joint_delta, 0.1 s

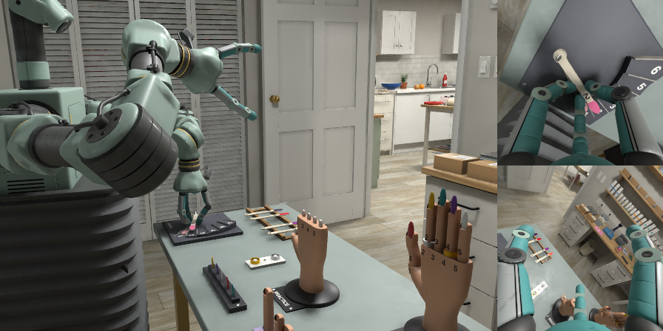R joints 89 58 -47 141 -136 81 -68, 462 -140 1179, 78 56 -29, 61 -78 13, 142, tips 0 -82 147, 71 41 147, -71 41 147. L joints 81 36 -94 129 -135 106 51, 363 124 792, 0 0 -100, 98 -18 0, 16, tips 0 17 147, 13 -8 147, -14 -8 146. Torso joints 274. Base. Camera 295 -1040 1201, 20 96 -21, 98 -21 -3

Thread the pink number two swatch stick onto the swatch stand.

L498500499499498499500499i500500500 B500500500
